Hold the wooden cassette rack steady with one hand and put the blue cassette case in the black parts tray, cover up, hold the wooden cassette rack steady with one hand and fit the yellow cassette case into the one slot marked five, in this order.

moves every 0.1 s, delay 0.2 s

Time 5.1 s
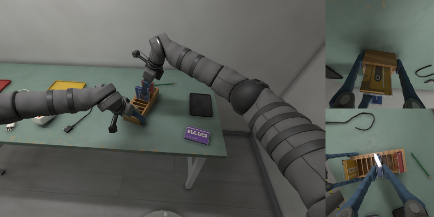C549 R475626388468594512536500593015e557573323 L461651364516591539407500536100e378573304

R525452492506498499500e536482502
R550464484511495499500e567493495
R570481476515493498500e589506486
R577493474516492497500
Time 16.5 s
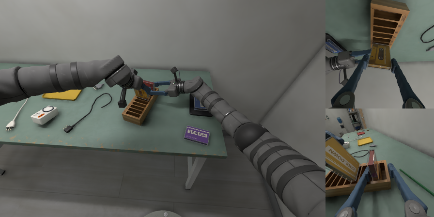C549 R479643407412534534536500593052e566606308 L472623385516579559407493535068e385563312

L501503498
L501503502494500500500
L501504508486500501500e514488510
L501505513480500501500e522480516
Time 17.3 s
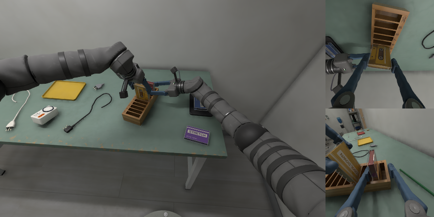C549 R479643407412534534536500593052e566606308 L472626389515591539407500536068e393558317

L500499501500500500500
hold
hold
hold
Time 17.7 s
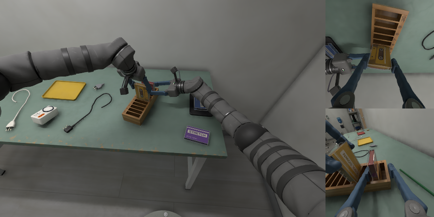C549 R479643407412534534536500593052e566606308 L472626389515591538407500536068e394558317

L500507500
L500515501
L500522501
L500523501
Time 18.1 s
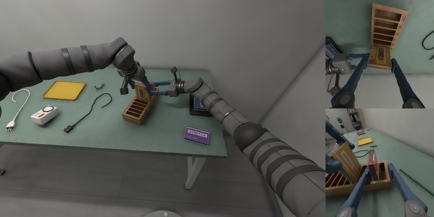C549 R479643407412534534536500593052e566606308 L472628389515591538407500536068e394559317

L500518501
L500512500500500500519
L500507500
L500503500
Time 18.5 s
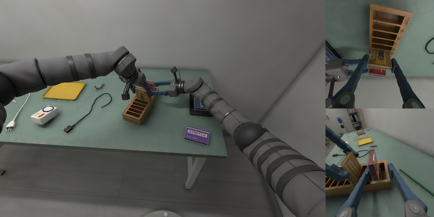C549 R479643407412534534536500593052e566606308 L472635389515591538407500536068e395562317

hold
hold
hold
hold
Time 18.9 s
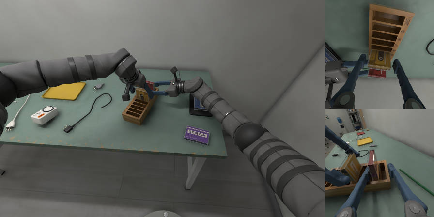C549 R479643407412534534536500593052e566606308 L472636389515591538407500536088e395563317

hold
R499500500500500500510 L499490498
R499500500500500500503 L499479496
L498461494
L497449492
L496443491
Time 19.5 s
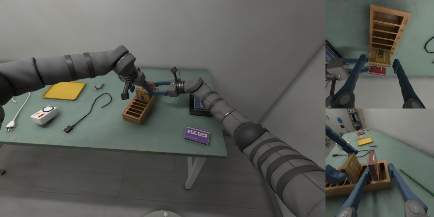C549 R479643407412534534536500593054e566606308 L472627388515591538407500536088e393559317

R500498500 L496446491
R503490499 L497457493
R508481498 L498469495
R525475490 L499483497
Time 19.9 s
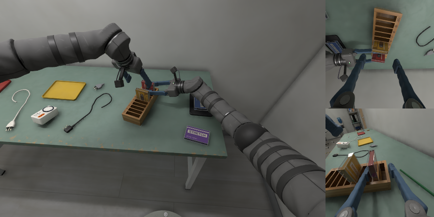C549 R479642407412534534536500593055e566606308 L471611385515591538407500536088e390549315

R544476483
R555481478500500500500e558509477
R554485478 L500500500500500500500
R543490482
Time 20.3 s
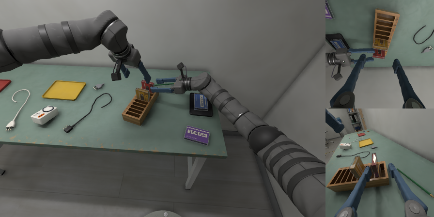C549 R491634403413534535537500593055e582607304 L470607384515591538407500536088e390546315

R532493487
R518496492
hold
hold
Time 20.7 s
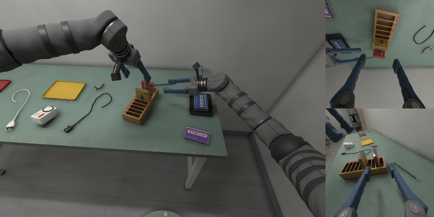C549 R504631398413534534537500593055e593608298 L470607385515591538407500536088e390546315

hold
hold
hold
hold
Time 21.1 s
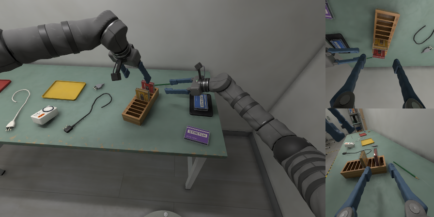C549 R504631397412534534536500593055e593608298 L470607384515591538407500536088e390546315

hold
hold
hold
hold
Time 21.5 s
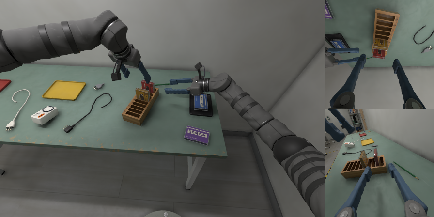C549 R504631397412534534536500593055e593608298 L470607385515591538407500536088e390546315

hold
hold
hold
hold
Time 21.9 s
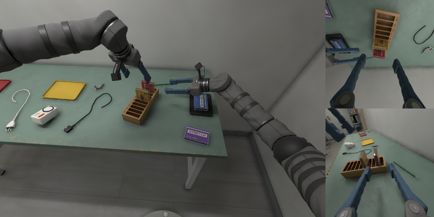C549 R504631397412534534536500593055e593608298 L470607385515591538407500536088e390546315

done
